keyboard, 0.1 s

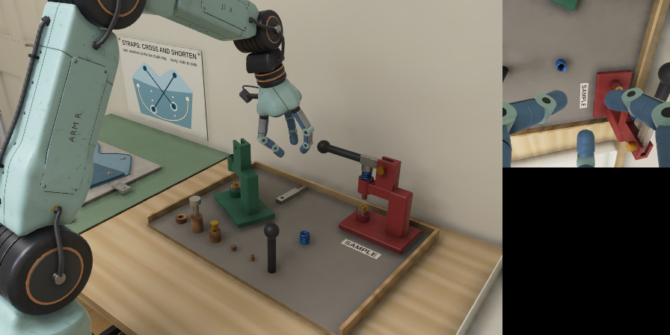R 76 419 932, 28 96 6, 91 -28 32, 41, tips 0 -29 146, 25 14 146, -25 14 146. Base. Camera 653, -1 45 89, 100 3 0

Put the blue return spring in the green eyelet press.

> d5 f22 s6 e1
